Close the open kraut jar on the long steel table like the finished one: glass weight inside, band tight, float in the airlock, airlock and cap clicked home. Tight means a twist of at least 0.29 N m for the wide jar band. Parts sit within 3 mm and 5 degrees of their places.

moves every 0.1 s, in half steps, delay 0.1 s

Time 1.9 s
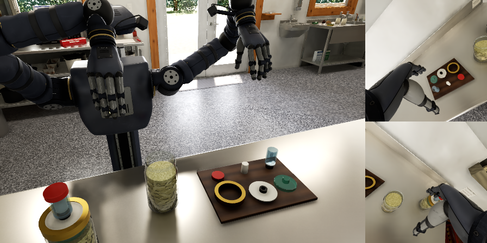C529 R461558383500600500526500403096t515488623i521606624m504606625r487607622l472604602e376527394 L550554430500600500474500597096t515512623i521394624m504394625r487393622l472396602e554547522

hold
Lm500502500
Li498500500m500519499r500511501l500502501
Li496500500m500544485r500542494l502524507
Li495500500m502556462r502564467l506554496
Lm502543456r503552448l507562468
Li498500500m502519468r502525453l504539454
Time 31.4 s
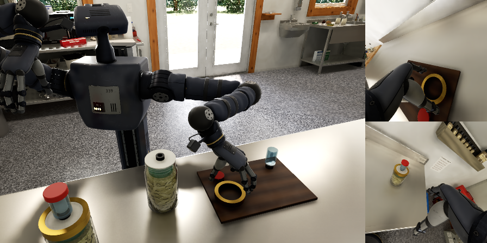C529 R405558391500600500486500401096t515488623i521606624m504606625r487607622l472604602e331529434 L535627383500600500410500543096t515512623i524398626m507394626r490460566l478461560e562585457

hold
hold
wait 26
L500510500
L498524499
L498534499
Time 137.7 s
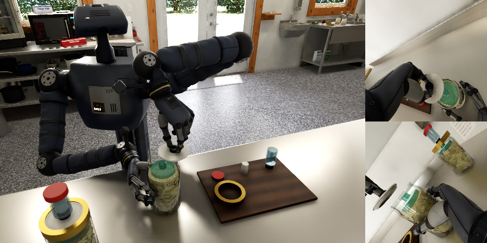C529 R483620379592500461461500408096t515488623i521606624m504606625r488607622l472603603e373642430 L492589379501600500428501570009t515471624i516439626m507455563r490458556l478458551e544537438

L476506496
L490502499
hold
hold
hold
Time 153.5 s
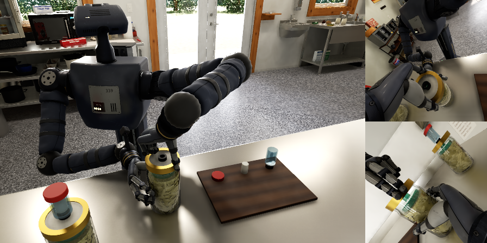C529 R483620380592500461461500408096t515488623i521606624m504606625r488607622l472603603e373642430 L486599379505600507566502425089t515506624i523401626m506403625r490457556l478458551e540550421

L498508499501590498500e441470462
L498508499498578499500e451468476
L498508499498560499500
L500508500500534500500
hold
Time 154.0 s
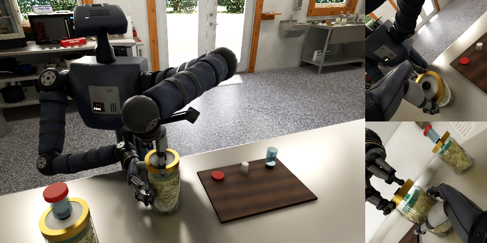C529 R483620380592500461461500408096t515488623i521606624m504606625r488607622l472603603e373642430 L486599379509600502503502400089t516506624i523401626m506403625r490457556l478458551e527544412

L501508498498504499500
hold
hold
L500504500
L500500500t500476502i499507501m501511500
Lt500492501i500502500m500504500
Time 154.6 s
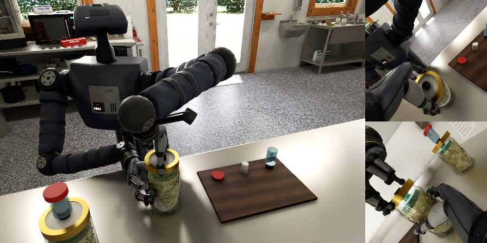C529 R483620380592500461461500408096t515488623i521606624m504606625r488607622l472603603e373642430 L486599379509600502500502400089t515506624i523401626m506403625r490457556l478458551e526544411

Lt500501500i500499500m500499500
Lt500502500i500498499m500498500
Lt500502500m500496500
Lt500502500m500496500
Lt501503499i500496499m500493500r500502503l500502504
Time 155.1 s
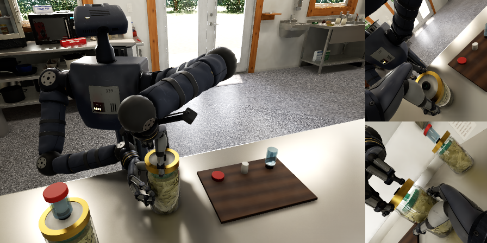C529 R483620380592500461461500408096t515488623i521606624m504606625r488607622l472603603e373642430 L486599379509600502500502400095t515510624i523400626m506400625r490457556l478458551e527544412

Lt501503499i500494498r500503504l500501503
Li500493498r500502506l501502506
Lt499500500r500501503l501500504
L500498500i500498499r500500502
L500488500t500499500r500500502l500500502
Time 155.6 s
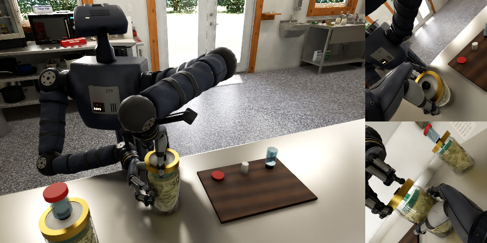C529 R483620379592500461461500408096t515488623i521606624m504606625r488607622l472603603e373642430 L486599379509600502500502400096t515513623i523394624m506394625r490460562l479460557e527544412

L500478500l500500502
L500474500r500500502e492482506
L499476502501496498500r500500502e489476509
L497486501501474498500r500500502l501501501e499484510
L497496501500450500500r500500502
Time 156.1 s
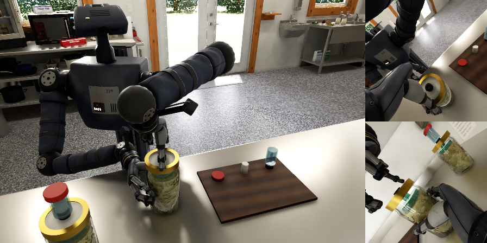C529 R483620379592500461461500408096t515488623i521606624m504606625r488607622l472603603e373642430 L486593379509600502504502400096t515512623i523395624m506394625r490460565l478460559e525540413

R503500499 L500500500500426500500
R504502499 L502500501500410500500
R504500499 L500500500499404502500
R502500501 L500500500500404500500
L500500500500402500500e566526563
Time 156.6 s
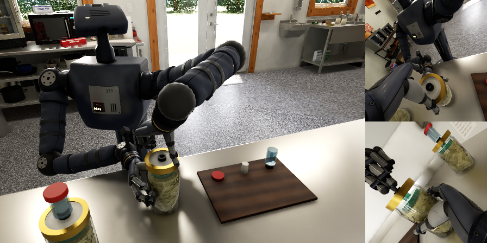C529 R484620379592500461461500408096t515488623i521606624m504606625r488607622l472603603e373642430 L485593379505600508573502431096t515512623i523394624m506394625r490460566l479461560e535541421

R500500500 L500500500500402500500
L500500500500402500500
L500498500498402499500
L499498502498402499500
L497500501500404500500
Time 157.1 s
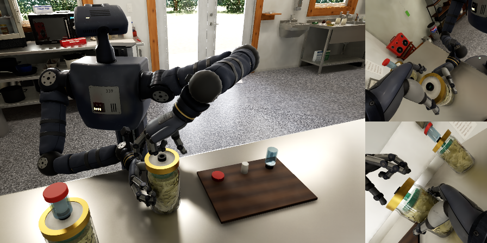C529 R484620379592500461461500408096t515488623i521606624m504606625r488607622l472603603e374642430 L485593379497600509598501518096t515512623i523394624m506394625r490460566l479461560e551548440

L498500499500404500500e525520559
L498498499500406500500
L498498499499410502500
L500498500500412500500e471418545
L500498500500414500500
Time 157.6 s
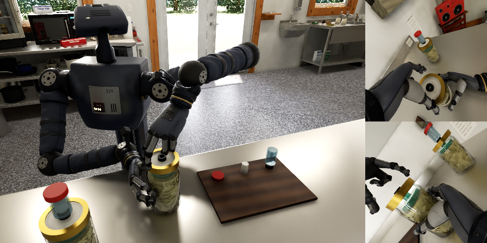C529 R484620379592500461461500408096t515488623i521606624m504606625r488607622l472603603e374642430 L485593378491600503548502587096t515512623i523394624m506394625r490460566l479461560e556549456

L500498500500414500500
L500498500500412500500e407384508
L498500499500410500500e423420477
L498500499500406500500e448462445
R501502498502502501500 L501500498500404500500e460484422
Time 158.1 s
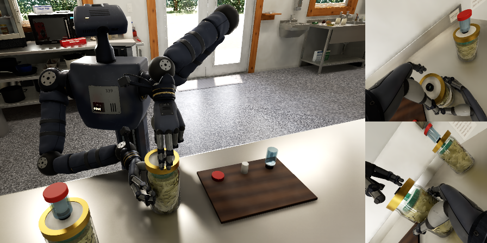C529 R483620379592500461461500408096t515488623i521606624m504606625r488607622l472603603e374642430 L485593378492600496468502595096t515512623i523394624m506394625r490460566l479461560e537520460

L503500499499406502500e463496412
L500500500499420502500e472506419
L497502501500442500500e481514435
L499506502502470501500e496518461
L502510501e507518479
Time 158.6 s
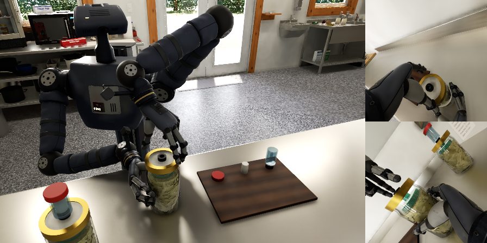C529 R483620379592500460460500408096t515488623i521606624m504606625r488607622l472603603e374642430 L485593378497600491414502551096t515512623i523394624m506394625r490460566l479461560e528520440

L502516501e509518484
L500520500e509516484
L498518499e509518484
L498512499e508514488
L500506500e504508493
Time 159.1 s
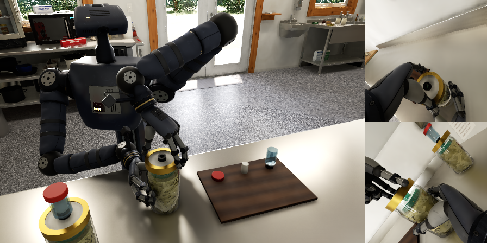C529 R483620379592500460460500408096t515488623i521606624m504606625r488607622l472603603e374642430 L485598378497600491413501550096t515512623i523394624m506394625r490460566l479461560e530524435

hold
R499500502 L499500502
hold
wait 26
Le503506497
Lt500492502i500507502m500504500
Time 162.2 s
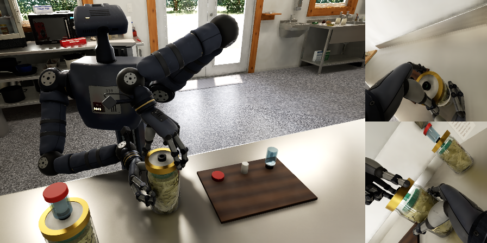C529 R483620379592500461461500408096t515488623i521606624m504606625r488607622l472603603e374642431 L485598378497600491413501550096t515512623i523394624m506394625r490460566l479461560e531525434

L500502500i500509501m500505500e504508495
L500504500t500494502e504506495
Lt500499501i500504500m500505500e501504496
Li500499500m500505500
L500504500m500505500
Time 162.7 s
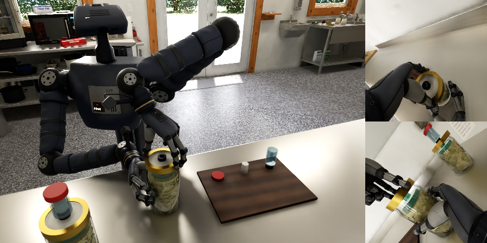C529 R483620379592500461461500408096t515488623i521606624m504606625r488607622l472603603e374642431 L485599378496600491413501550093t515510624i524402625m506400625r490460566l479461560e532527433

L500506500m500501500
L500510500t500488503i500508501m500504500r500500499l500500499
L500514500500504500500t500476504i499514502m500510500r500500497l500500497
L500510500500526500500t500466504i499517502m500515500l501500497
L500508500500552500500r500500497
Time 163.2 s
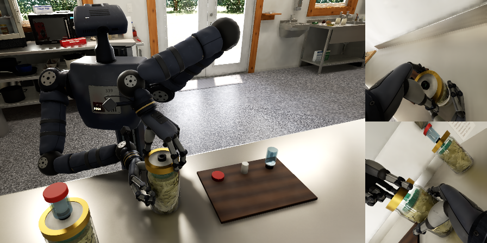C529 R483620379592500461461500408096t515488623i521606624m504606625r488607622l472603603e374642431 L485600378496600491415502553091t515508624i524403625m506402625r490460564l479461558e532527432

L503510499500576500500m500516500r500500497l501499497
L503510499500594500500i499517502
L503510499500600500500r500500497e591620555
L501510498500600500500t500469503r500499497l500500498e576628550
L501510498500598500500e554618541
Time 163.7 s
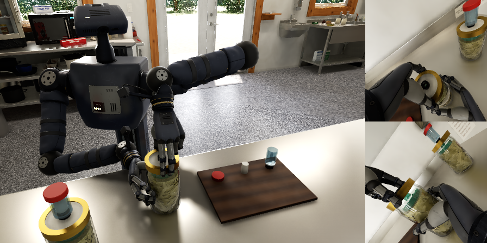C529 R483620380592500461461500408096t515488623i521606624m504606625r488607622l472603603e374642431 L485600378491600496478502597089t516507625i524403626m506402625r490460560l479460554e552546444

L501510498500596500500i499517501r500499497l500500498e535598528
L499510497500592500500e519570513
L499510497500590500500
L501510498500590500500r500499499l500499499
L501510498500590500500
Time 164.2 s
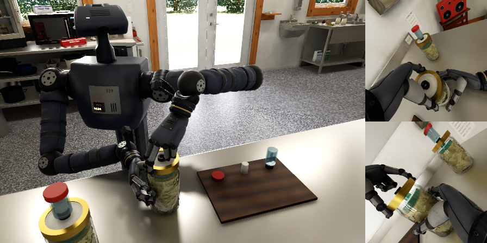C529 R484620380592500461461500408096t515488623i521606624m504606625r488607622l472603603e374642430 L485600379492600504561502580089t516507625i524403625m506402625r490459557l479460552e560567450

Rt500510501i500495501m500495500r500495500l500496502 L499510497500592500500e483468463
L498510499502596501500r499499499l500499499e474464445
Ri500494501m500494500l500496502 L500510500502600501500
Rt500501500i500499500m500494500r499496500l500495502 L500510500502604501500
Rm500499500l500499501 L498510499502604501500
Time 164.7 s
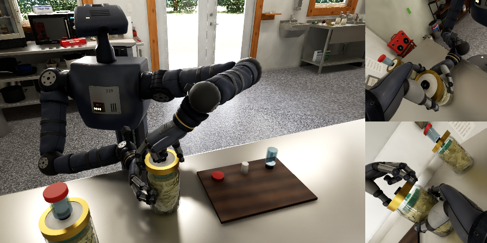C529 R484620379592500460460500408090t515496624i521601625m504601625r488602622l473597606e374642430 L485600379499600509600501502089t516507625i524403625m506402625r490458556l478458551e554558439

Rt500509501i500496501m500499500r500494500 L498510499502604501500
Rt500517502i500493502m500498501r500496500l499502499 L498510499500602500500
Rt500521502i500491502m500497501r501500500 L497508501500590500500
Rm500496500r500499500 L499508502502578501500
Rt500519501m500496500 L500510500503568499500
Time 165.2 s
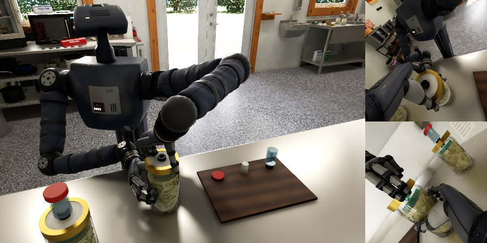C529 R483620379592500460460500408088t515497624i521600626m504600626r488600622l473595607e374642430 L485601379506600506564501423089t517507625i524403625m506403625r490458556l478458551e539550420

Rt500518501 L500510500501558498500t496469503m501515500r500499500e461480472
Rr500497501 L502508501501546498500t491469503e470480484
L502508501502534501500t486469502m503514500
L502508501502520501500
Rt500513501i500495501m500498500r500498500 Lt492479503i501511501m502510500
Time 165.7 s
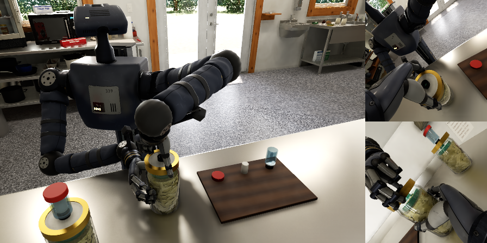C529 R483620379591501459459500409088t515497624i521600626m504600625r488600622l473595607e375642431 L485601379508600504529502404088t523507625i522403625m504403625r490457556l478458551e531547414

Rt500504500i500498500m500499500r500499500l500501500 L501502503501508498500t497495501i500503500m501503500
R501500498501494498500t500499500i500501500m500501500r500501500 L502496501t501502500i500499500m500499500
Rt500498500i500502500m500502500r500503500l500502499 L502490501t500502499i500497500m500498500
Rt500497500i500503500m500504500r500504500l500503499 L500482500t500503499i500497500m500497500
Rt500496500i500504499m500505500r500505500l500504498 L498474499i500496500m500495500
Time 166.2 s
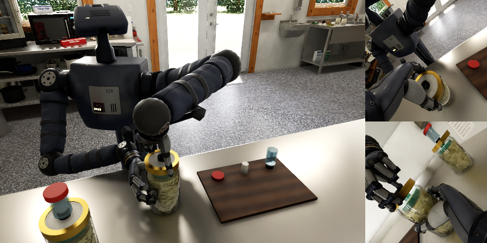C529 R484620379592500460460500408092t515494624i521602625m504601625r487601622l473596606e374642431 L486600379508600504527502404092t524509624i522401625m504401625r490457556l478458551e530546414

Rt500493499r500505500l499508496 L498470499t496503500i501495500m501492500r500500503l500501501
Rt500495499r500503500 L499466502t494502500i501495500m502494500r500502506l501502505
Rm500501500l499505497 L499466502t494501500i502497500r500504505l500502504
L500480500t496500500r500502505l501501506
Lt497500500m501500500r500499503
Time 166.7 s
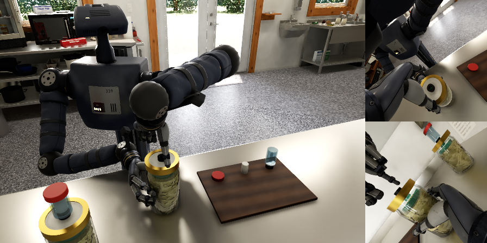C529 R483620379592500461461500408096t515487623i521604625m504606625r487607622l472603603e374642430 L485591379508600504526501403096t518512623i523394624m505394626r490460561l478460555e529543414

Rt500501500i500502499 Lt498500500r500499503l501500504
Lr500500502l500500502
hold
Li499500500m500508500
Ri500504499 Li496500500m498535493
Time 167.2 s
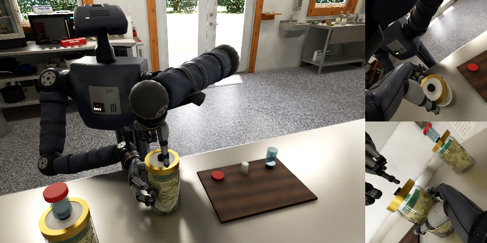C529 R483620379592500461461500408096t515488623i521604625m504606625r487607622l473602604e374642430 L485591379509600504526502403096t515512623i524394624m506394626r490459565l478461559e529543414

Li493500500m499556471r500500501
Li493501500m500551455
Ri499500500 Li495501500m502528461
Ri500499500
Lm500502493
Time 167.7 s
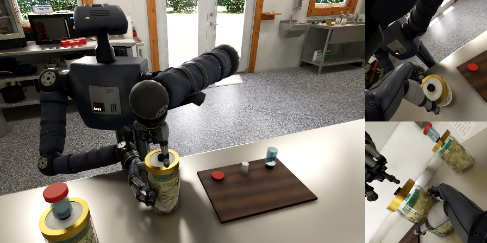C529 R484620379592500461461500408096t515488623i521607624m504606625r487607622l473602604e374642430 L485591379509600504526502403072t515512623i516394624m506455585r490459566l478461559e529543414

Ri500499500 Lm500500494
hold
hold
hold
hold
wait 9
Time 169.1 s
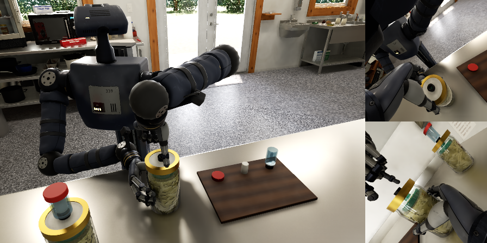C529 R484620379592500461461500408096t515488623i521606624m504606625r487607622l472603603e374642430 L485591379509600504526502403072t515512623i515394624m506456574r490459566l478461559e529543414

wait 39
R487500506 L511496506500498500500t500492502i500508502
R473500512 L527494513500494500500t500488502i500511502
R449500521e457524530 L551492523497488501500t500489501i500511501
R431498530e441528538 L572492532497482501500t500489500i500511500
R431498532e436518530 L587498537497476501500t500491499i500510499
